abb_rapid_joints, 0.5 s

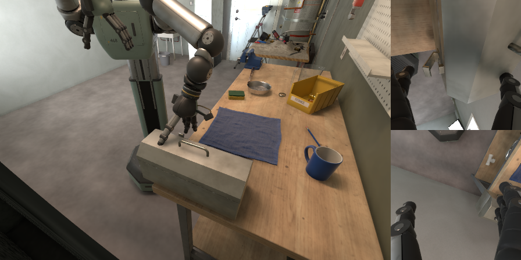R joints 145 -6 -117 79 -70 60 83, 480 71 384, 0 0 -100, 0 100 0, 126, tips 0 -75 145, 23 74 147, 0 74 147, -23 74 147. L joints 110 -4 129 69 75 12 -2, 670 305 130, 20 -35 -91, 82 -45 35, 126, tips 0 81 142, 23 -101 131, 0 -74 146, -23 -101 131. Torso joints 790. Camera 1146 383 527, -78 -1 -62, -1 100 -1
T_ROB_R: MoveAbsJ [145.2,-6.4,-116.6,78.7,-70.0,60.0,82.5], vmax, fine, tool0;
T_ROB_R: g_MoveTo 126.1;
T_ROB_R: Set_thumb [0.0,-75.3,145.1];
T_ROB_R: Set_index [23.0,73.6,146.7];
T_ROB_R: Set_middle [0.0,73.6,146.7];
T_ROB_R: Set_ring [-23.0,73.6,146.7];
T_ROB_L: MoveAbsJ [110.5,-3.9,129.4,69.2,75.2,12.2,-2.1], vmax, fine, tool0;
T_ROB_L: g_MoveTo 126.1;
T_ROB_L: Set_thumb [0.0,80.5,142.2];
T_ROB_L: Set_index [23.0,-100.5,131.1];
T_ROB_L: Set_middle [0.0,-73.8,146.2];
T_ROB_L: Set_ring [-23.0,-100.5,131.1];
Set_torso [789.7];

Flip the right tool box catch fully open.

T_ROB_R: MoveAbsJ [145.3,-6.4,-116.6,78.8,-70.1,60.0,82.5], vmax, fine, tool0;
T_ROB_L: MoveAbsJ [111.6,-4.8,129.6,72.1,74.7,9.8,-2.2], vmax, fine, tool0;
T_ROB_L: g_MoveTo 118.9;
T_ROB_L: Set_thumb [0.0,62.5,150.2];
T_ROB_L: Set_index [23.0,-103.5,128.1];
T_ROB_L: Set_middle [0.0,-74.2,146.4];
T_ROB_L: Set_ring [-23.0,-103.5,128.1];
